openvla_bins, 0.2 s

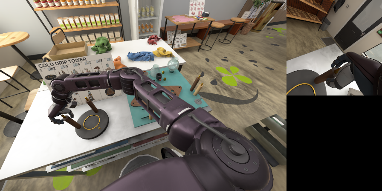R -374 114 467, 1 62 79, -83 44 -34, 31, tips 13 18 104, 20 61 105, 5 61 105, -8 34 55, -18 33 49. Base. Head -28 52. Camera 1394, 0 -62 -78

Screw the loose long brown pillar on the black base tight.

128 128 128 127 93 86 71 128 130 128 128 126 128 128 126 128 128 128 129 128 128 128 128 128 128 128 128
